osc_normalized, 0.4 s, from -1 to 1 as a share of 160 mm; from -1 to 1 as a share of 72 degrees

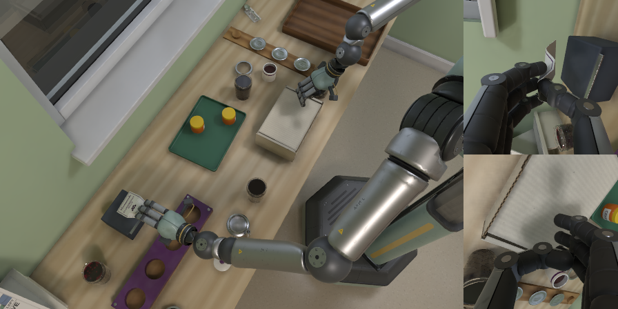R 454 89 133, 16 36 -92, 43 81 39, 0, tips 0 21 107, 23 25 147, 0 25 146, -23 24 146. L 476 774 175, 91 33 -24, -23 -7 -97, 0, tips 0 6 143, 23 -2 144, 0 -7 147, -23 0 145. Base. Camera 57 777 1288, 32 -27 -91, -65 -76 0

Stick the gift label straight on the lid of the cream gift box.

[0.155, -0.037, -0.014, 0.036, -0.009, 0.232, 1.00, 0.000, 0.004, -0.006, 0.000, 0.000, 0.000, 0.000, 0.000, 0.000, 0.000, 0.000, 0.000, -0.045, -0.526, 0.042, 0.004, -0.018, 0.000, 1.00, 0.000, 0.000, 0.000, 0.000, 0.000, 0.000, 0.000, 0.007, -0.005, 0.000, -0.010, 0.002, 0.000, 0.000, 0.000]
